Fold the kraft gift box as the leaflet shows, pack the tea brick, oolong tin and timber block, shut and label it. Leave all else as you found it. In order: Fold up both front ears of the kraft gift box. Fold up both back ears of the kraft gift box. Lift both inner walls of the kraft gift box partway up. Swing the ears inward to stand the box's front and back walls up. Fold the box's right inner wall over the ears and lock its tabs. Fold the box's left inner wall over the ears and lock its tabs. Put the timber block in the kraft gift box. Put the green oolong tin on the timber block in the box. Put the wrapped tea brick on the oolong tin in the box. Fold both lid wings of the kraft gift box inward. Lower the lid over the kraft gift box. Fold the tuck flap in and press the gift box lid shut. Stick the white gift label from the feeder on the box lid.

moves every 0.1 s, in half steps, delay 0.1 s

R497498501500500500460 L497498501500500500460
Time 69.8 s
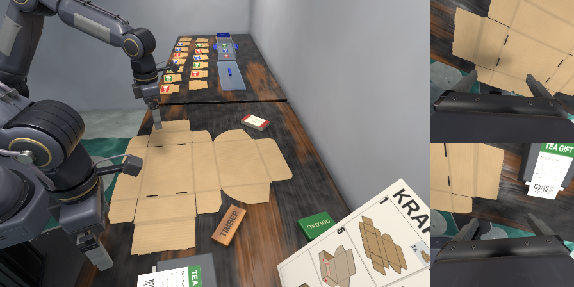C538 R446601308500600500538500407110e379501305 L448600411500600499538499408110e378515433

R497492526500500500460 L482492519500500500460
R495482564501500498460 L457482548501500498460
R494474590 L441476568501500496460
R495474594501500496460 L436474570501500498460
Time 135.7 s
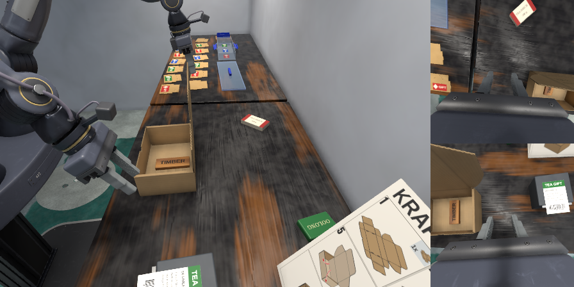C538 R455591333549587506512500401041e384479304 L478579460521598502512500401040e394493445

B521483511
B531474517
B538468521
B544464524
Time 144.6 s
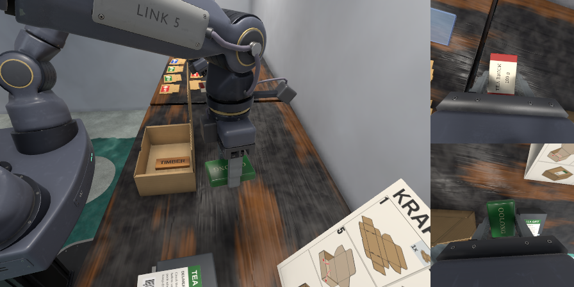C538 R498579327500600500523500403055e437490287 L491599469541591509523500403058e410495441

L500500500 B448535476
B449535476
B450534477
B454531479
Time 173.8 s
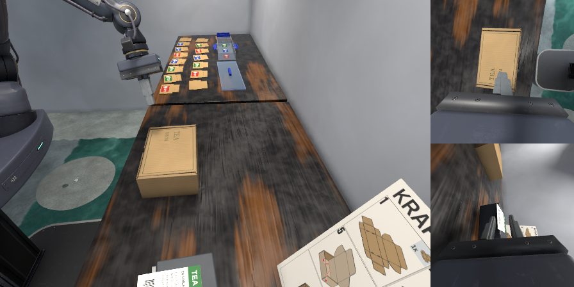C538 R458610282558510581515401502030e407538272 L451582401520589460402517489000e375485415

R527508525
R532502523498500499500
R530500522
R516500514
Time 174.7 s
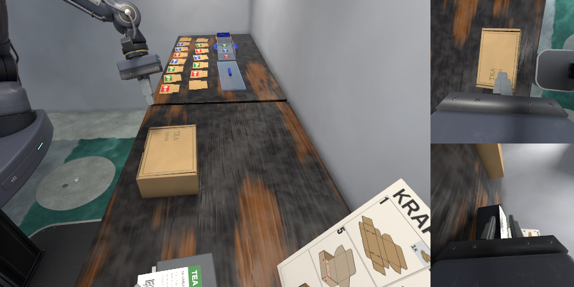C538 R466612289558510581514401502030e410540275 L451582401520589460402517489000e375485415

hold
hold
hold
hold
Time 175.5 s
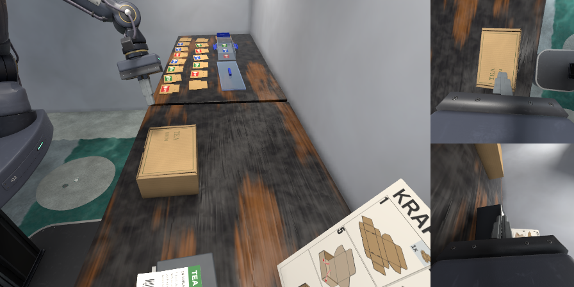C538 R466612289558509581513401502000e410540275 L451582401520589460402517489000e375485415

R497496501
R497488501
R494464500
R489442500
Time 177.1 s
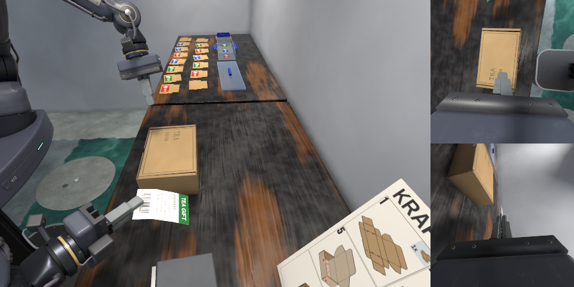C538 R459597331560510579515401502000e409514295 L451582401520589460402517489000e375485415

R486500595499502502500 L518510496
R486500595 L537522492500502500500
R487500598500502500500 L547528488
R489500594500502500500 L547528488500502500500
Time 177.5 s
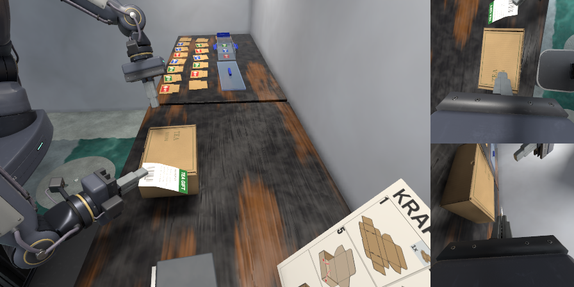C538 R456598352561511578516401502000e411513304 L457585400520589460402517490000e382490413

R486498595499502502500 L545528487
R486498595e509502561 L547526490
R486500595500502500500 L547526490498502499500
R489500588500502500500 L542526490
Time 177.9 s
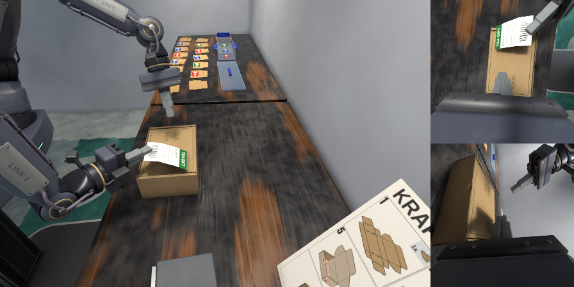C538 R454598374562512577517401502000e413514317 L468591397519589460402517491000e391499410

R491500554500502500500 L525516495
R496498518 L507502498501500498500
hold
hold
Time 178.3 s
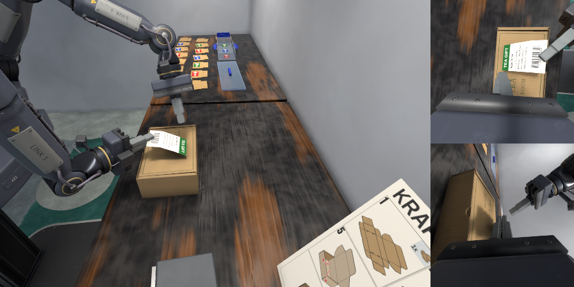C538 R452598383563512576517401501000e414514321 L473594396519589459402517492000e394503410

L498498499
R498498499
R499498497
hold
hold
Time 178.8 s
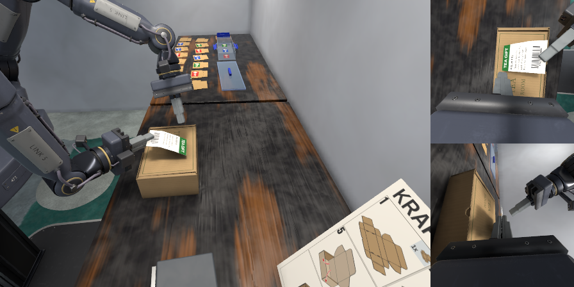C538 R453598383563512576517401501000e414514321 L473594396519589459402517492000e394503410

hold
R496510500
R495522502 L500500496
R495528502500498500500 L503512475
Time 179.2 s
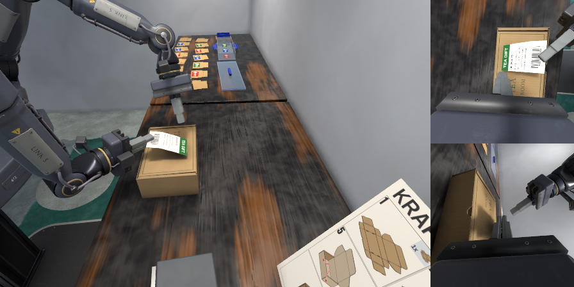C538 R452600383563512576517401501000e415517322 L473594396519589459402517492000e394503410

R494526500 L506526455
R494526500500498500500 L508536445
R495524502 L507538452
R495516502 L503548469
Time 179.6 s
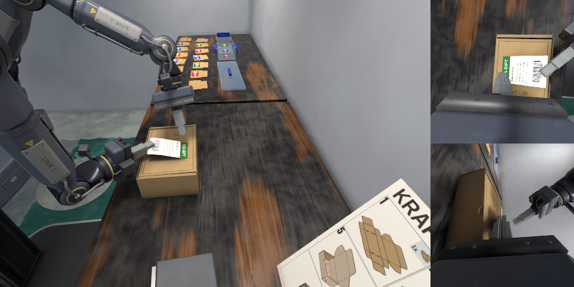C538 R452606383562512577517401501000e418522323 L475602385519589459402517492000e397508404

L500556487
R498498499 L499544497
R498498499500500500513 L498524499
L497508501
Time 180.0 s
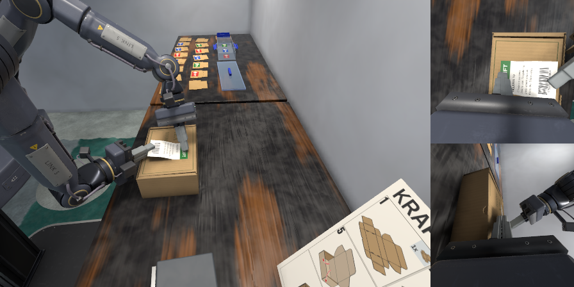C538 R452607383562512577517401502000e418523323 L475610383519589459402517492000e400513403

R496498500
hold
hold
hold
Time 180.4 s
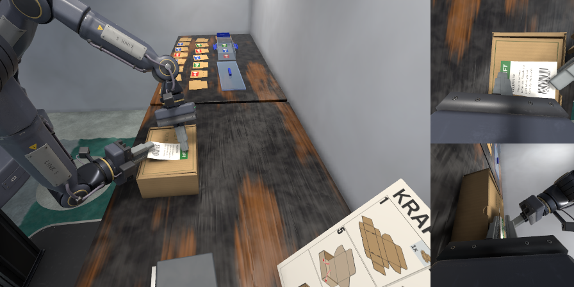C538 R451607383562512577517402501013e418523323 L475610383519589459402517492000e400513403

hold
R500496500
R497494501
R487494500
R474494497
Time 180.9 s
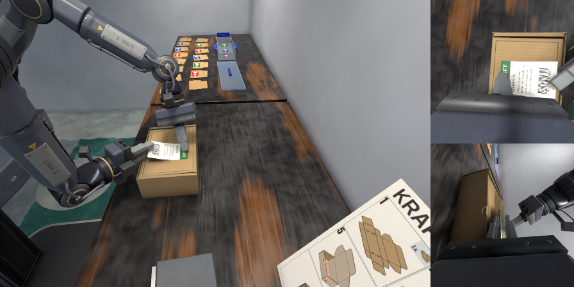C538 R450606383562512577517402502013e418523323 L475610383519589459402517492000e400513403

R457492488
R447496482
R460514487
R482530496
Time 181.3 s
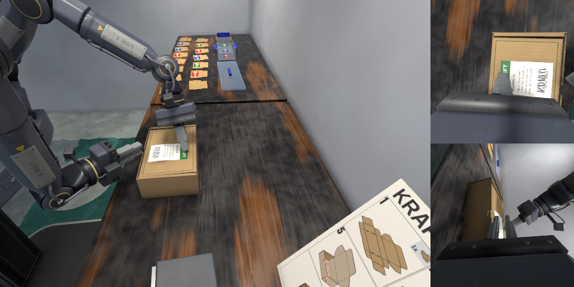C538 R441607380562512577517402502013e418524322 L475610383519589459402517492000e400513403

R499528502 L493506502e502500507
R508518503 L485506501
R506508502 L467508498500500506500
R503500499 L446508497500500513500
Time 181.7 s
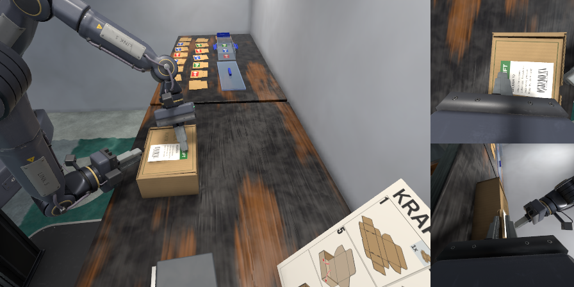C538 R442612381562512578517402502014e420529323 L473610383519589459402517491000e399511404

L436510495499500515500
L436510495499502515500
L434510495501502515500
L436508495501502515500
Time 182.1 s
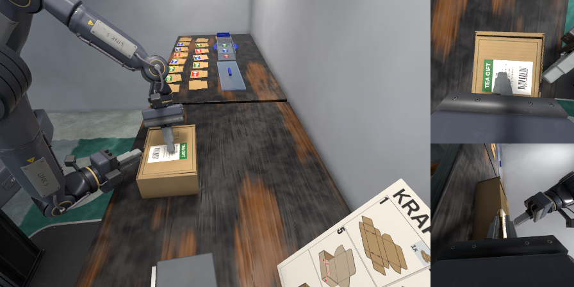C538 R441612381562512578518402502014e420529322 L462611382512590459401509491000e395506403

L434508495498502516500
R502498501 L444502496499500515500
R497498501 L461476501
R489496494499500502527 L481444506500500504540
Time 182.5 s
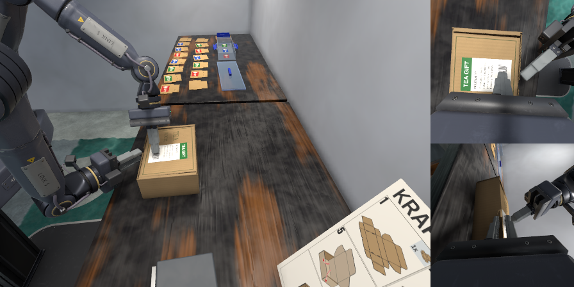C538 R442612381562512577517402502013e420529322 L451609382504591458400501491000e392502402

R473486471498500510500 L495430524
R463474444497500518500 L499434538e479472528
R474460433499500521500 L500442547
R488448429498500523500 L500442551
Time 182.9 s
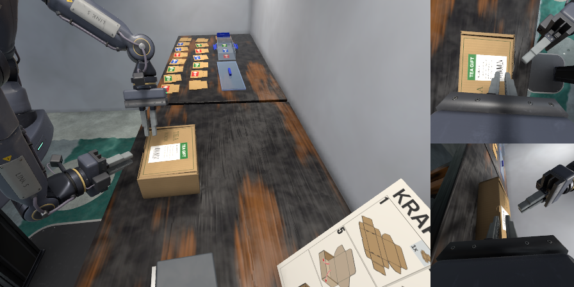C538 R436606370560520577528404503024e416519315 L451595389504591458400500491024e386495407

R495444432498500523500 L500444551
R497444433498498523500 L499444553
R498444431498498523500 L499442553
R498450437499500521500 L500448547
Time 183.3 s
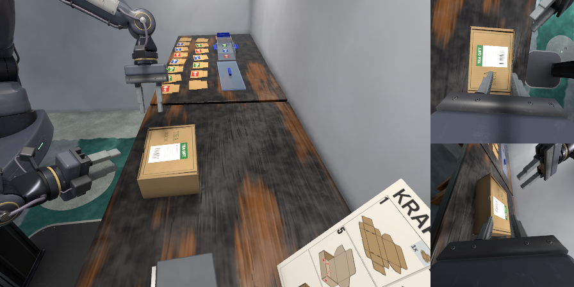C538 R436594355555532577545411504041e398498303 L451583400504591458400500492040e382491413

R499468463 L500470530
R500488487499500504500
L497500501
hold
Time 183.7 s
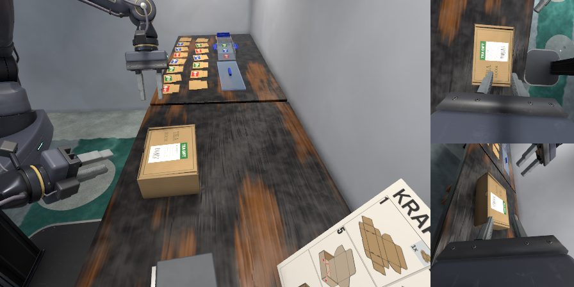C538 R436590350554535577550413505041e391493300 L452579404504591458400500491040e381490415

hold
L498498499
R497498503
hold
R497500503
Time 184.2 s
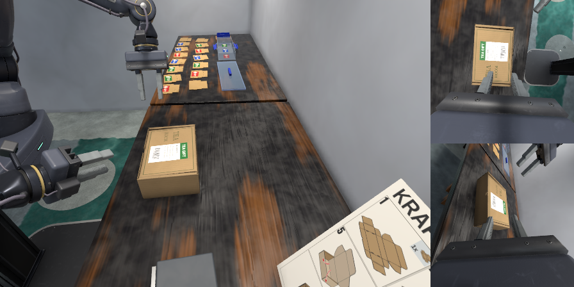C538 R436590350554535577550413505041e391492300 L452579404504591458400500492040e381490415

hold
hold
hold
hold
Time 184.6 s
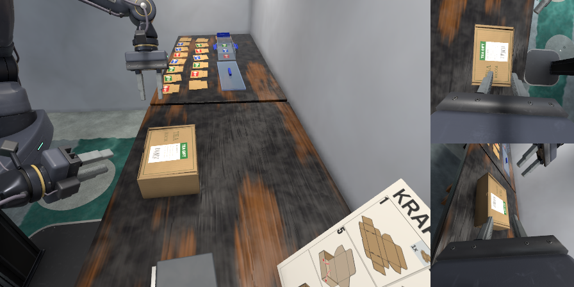C538 R435591350554535577550413505041e392493301 L452579404504591458400500492040e381490415

hold
hold
hold
hold
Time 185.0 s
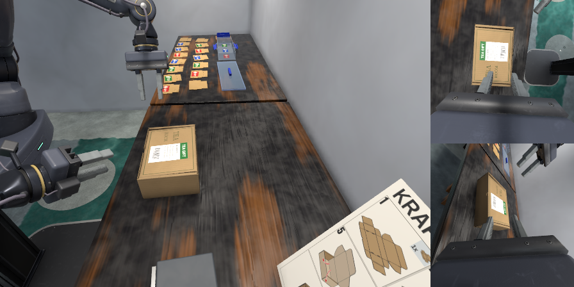C538 R435591350554535577550413505041e392493301 L452579404504591458400500492040e381490415

hold
hold
hold
hold
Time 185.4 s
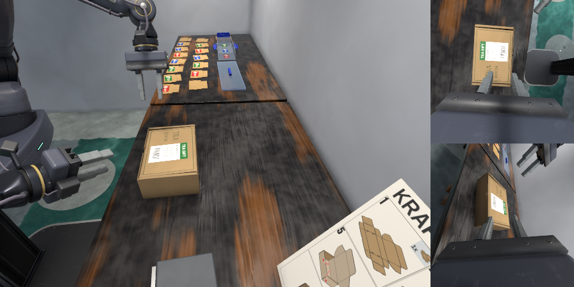C538 R435591350554535577550413505041e392493301 L452579404504591458400500492040e381490415

done
